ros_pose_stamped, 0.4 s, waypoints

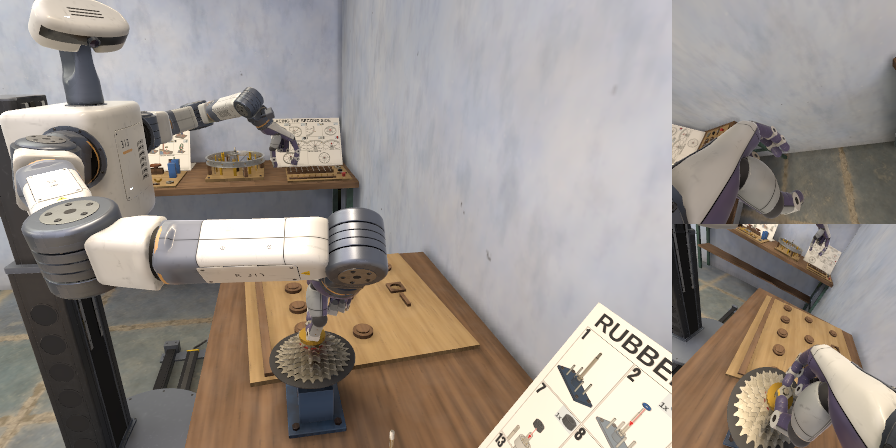R 524 -448 152, -20 2 -98, 4 100 2, 5, tips 18 32 107, 18 59 108, 7 44 66, -10 42 59, -21 40 54. L 467 361 236, 1 -1 -100, -86 -50 -1, 55, tips 15 -12 124, 24 -82 125, 7 -82 125, -10 -40 66, -21 -39 59. Base. Camera 513 -963 526, 9 93 -36, 100 -9 0
right_pose: {position: {x: 0.5235, y: -0.4483, z: 0.1523}, orientation: {x: -0.018, y: -0.995, z: -0.010, w: 0.101}}
right_gripper: {position: 0.0051}
right_thumb: {thumb_x: 0.0179, thumb_y: 0.0315, thumb_z: 0.1067}
right_index: {index_x: 0.0181, index_y: 0.0594, index_z: 0.1082}
right_middle: {middle_x: 0.0065, middle_y: 0.0438, middle_z: 0.0660}
right_ring: {ring_x: -0.0102, ring_y: 0.0417, ring_z: 0.0593}
right_little: {little_x: -0.0215, little_y: 0.0403, little_z: 0.0538}
left_pose: {position: {x: 0.4668, y: 0.3613, z: 0.2364}, orientation: {x: 0.867, y: -0.499, z: 0.007, w: 0.001}}
left_gripper: {position: 0.0550}
left_thumb: {thumb_x: 0.0150, thumb_y: -0.0118, thumb_z: 0.1242}
left_index: {index_x: 0.0238, index_y: -0.0819, index_z: 0.1254}
left_middle: {middle_x: 0.0066, middle_y: -0.0817, middle_z: 0.1255}
left_ring: {ring_x: -0.0098, ring_y: -0.0400, ring_z: 0.0660}
left_little: {little_x: -0.0211, little_y: -0.0393, little_z: 0.0592}
base: {forward: 0.0000, left: 0.0000, turn_left: 0.000}

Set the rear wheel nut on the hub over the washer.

right_pose: {position: {x: 0.5235, y: -0.4482, z: 0.1505}, orientation: {x: -0.018, y: -0.995, z: -0.010, w: 0.101}}
right_gripper: {position: 0.0012}
right_thumb: {thumb_x: 0.0177, thumb_y: 0.0331, thumb_z: 0.1055}
right_index: {index_x: 0.0186, index_y: 0.0542, index_z: 0.1063}
right_middle: {middle_x: 0.0065, middle_y: 0.0439, middle_z: 0.0664}
right_ring: {ring_x: -0.0103, ring_y: 0.0417, ring_z: 0.0596}
right_little: {little_x: -0.0209, little_y: 0.0404, little_z: 0.0542}
left_pose: {position: {x: 0.4666, y: 0.3614, z: 0.2368}, orientation: {x: 0.867, y: -0.499, z: 0.007, w: 0.001}}
left_gripper: {position: 0.0557}
left_thumb: {thumb_x: 0.0151, thumb_y: -0.0118, thumb_z: 0.1242}
left_index: {index_x: 0.0237, index_y: -0.0821, index_z: 0.1254}
left_middle: {middle_x: 0.0066, middle_y: -0.0819, middle_z: 0.1255}
left_ring: {ring_x: -0.0099, ring_y: -0.0402, ring_z: 0.0656}
left_little: {little_x: -0.0213, little_y: -0.0398, little_z: 0.0588}
base: {forward: 0.0000, left: 0.0002, turn_left: 0.000}
